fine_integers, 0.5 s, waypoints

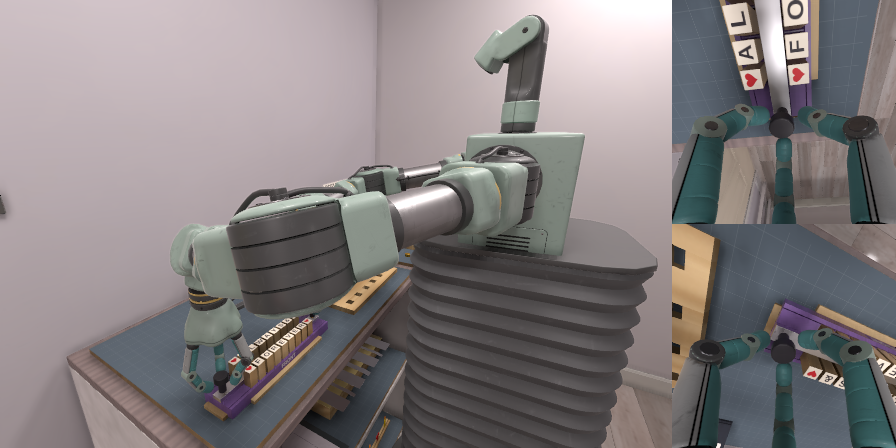R 425 179 82, 0 0 -100, 18 98 0, 33, tips 0 -24 147, 21 12 147, -22 13 146. L 443 455 81, 0 0 -100, -94 -34 0, 33, tips 0 24 147, 21 -13 146, -21 -12 146. Base. Camera 42 754 492, 46 -84 -28, -88 -47 -2
42493,17858,8174,2804,31288,-10,3330,0,-2422,14655,2095,1249,14684,-2192,1271,14643,44329,45479,8124,-25678,18073,-46,3298,0,2436,14656,2147,-1269,14636,-2096,-1205,14640,0,0,0

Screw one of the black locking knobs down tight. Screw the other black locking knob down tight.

42503,17700,8160,-7735,30401,64,3335,0,-2448,14654,2119,1271,14681,-2195,1257,14645,44454,45338,8193,-30226,8554,-36,3341,0,2447,14653,2117,-1268,14639,-2080,-1221,14635,6,32,4
